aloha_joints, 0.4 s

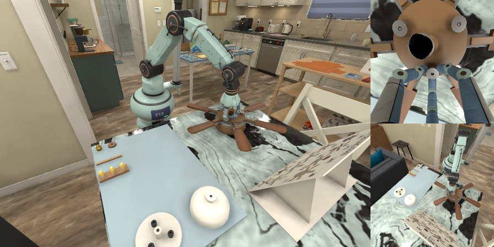R joints -17 33 85 8 57 17, 508 204 103, -7 14 -99, 99 -6 -8, 20, tips 0 -18 147, 17 9 146, -15 9 145. Torso joints 282. Base. Camera 1032 -369 574, -71 42 -57, 51 86 0
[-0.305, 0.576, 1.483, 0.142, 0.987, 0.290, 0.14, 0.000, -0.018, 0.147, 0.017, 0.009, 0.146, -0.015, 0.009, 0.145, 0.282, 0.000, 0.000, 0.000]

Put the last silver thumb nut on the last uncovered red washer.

[-0.305, 0.577, 1.481, 0.138, 0.990, 1.154, 0.04, 0.000, -0.010, 0.143, 0.005, 0.005, 0.141, -0.007, 0.002, 0.142, 0.281, 0.000, 0.000, 0.000]
